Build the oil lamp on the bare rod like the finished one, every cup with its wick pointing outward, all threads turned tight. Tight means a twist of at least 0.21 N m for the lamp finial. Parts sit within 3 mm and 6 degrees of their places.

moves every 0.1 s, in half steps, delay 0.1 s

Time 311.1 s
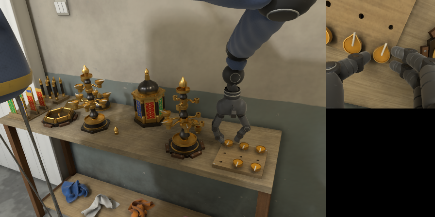C525 R556646481499600500402499518036t500470676i515529678m485529678e553504387

R497510499
hold
hold
Rt500504500i500497500m500497500
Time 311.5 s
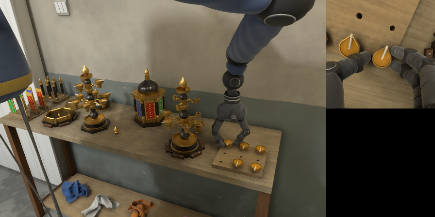C525 R556649481499600500402499518036t500470676i515529678m485529678e552506387

Ri500496500m500496500
Rt500505500i500496500m500496500
Rt500504500i500496500m500496500
Rt500505500i500496500m500496500
Rt500501500i500501500m500500501
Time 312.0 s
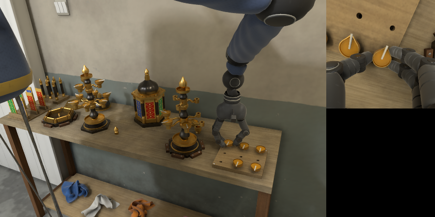C525 R556649481499600500402499518027t500475677i515524678m485525678e552506387

Rt500507497i500495498m500495498
Rt500514494i500489496m500489496
Rt500519492i500485495m500485494
hold
Rm500485495
